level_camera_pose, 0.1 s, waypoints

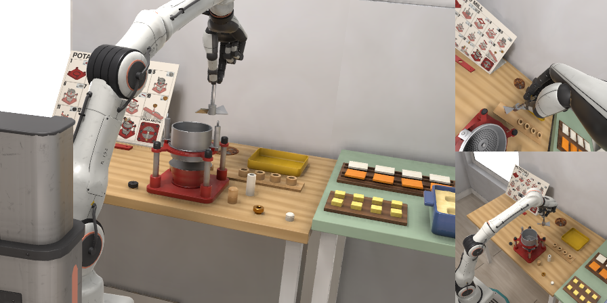R -13 298 1650, 0 100 3, 18 -3 98, 0, tips 22 56 176, 34 75 178, 8 76 177, -15 61 79, -31 59 73. Base. Camera 596, 2 30 95, 100 -8 0
R497575663500600503518497598000t500500500i500500500m500500500r500500500l500500500 B500500500

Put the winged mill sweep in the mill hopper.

R496571660499600503510497599000t502512496i498494498m500495497r500501500l501500500 B500501500
